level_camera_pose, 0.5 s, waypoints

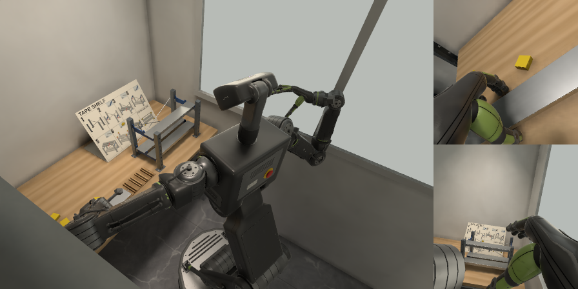R 324 617 920, -76 65 -12, -58 -58 57, 96, tips 15 -12 123, 21 106 124, 4 106 125, -13 107 122, -28 104 102. L -440 1061 595, 1 100 0, 87 -1 -50, 73, tips 15 -3 124, 23 -91 126, 6 -91 126, -10 -40 66, -22 -39 59. Base. Camera 1863, 6 69 72, 100 -8 0
R581654480424565488442442557096t500500500i500500500m500500500r500500500l500500500 L390765399501600500587499450073t500500500i500500500m500500500r500500500l500500500 B500500500

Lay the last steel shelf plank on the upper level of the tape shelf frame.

R581654480424564488442442557096 L390766399500600500586500450062t500490500i500510500m500511500
